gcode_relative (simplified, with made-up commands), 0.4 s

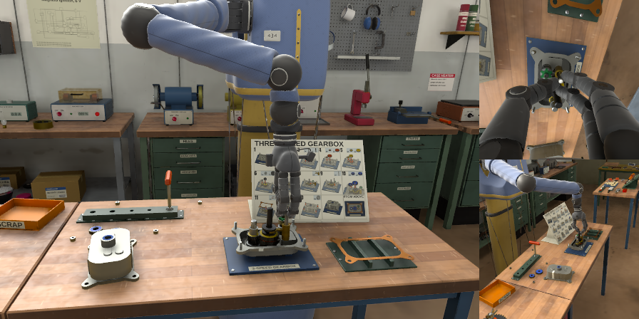R 795 -92 131, 13 3 -99, 98 14 13, 0, tips 0 -10 177, 15 13 178, -15 4 176. Base. Camera 1659 -273 552, -95 6 -31, 6 100 2

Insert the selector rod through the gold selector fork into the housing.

G91 G1 X-1.9 Y0.6 Z0.1 A0.6 B1.2 C-15.7 S0.0
